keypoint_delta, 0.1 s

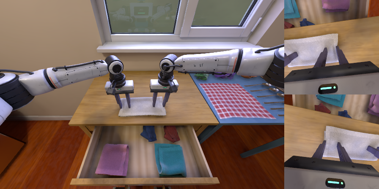R 99 451 370, -4 100 0, -100 -4 -4, 48. L -99 451 360, 5 100 1, -100 5 -4, 38. Base. Head 0 45. Camera 1290, 0 71 71, 100 0 0

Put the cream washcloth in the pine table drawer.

R495504499488500500508500500 L504504501512500500492500500 B500500500
